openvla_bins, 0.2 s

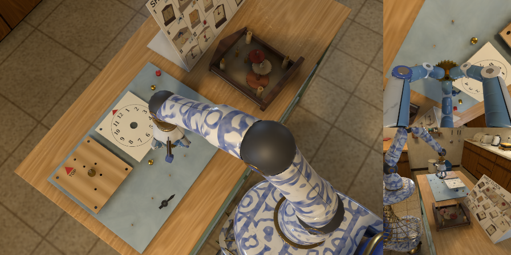R -62 39 1153, 2 36 93, -89 -41 18, 10, tips 0 -13 132, 11 6 132, -12 6 132. Base. Camera 1213, -3 -36 -93

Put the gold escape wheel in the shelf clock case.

151 100 138 129 132 136 0 128 128 128 128 128 128 128 128 128 128 128 128
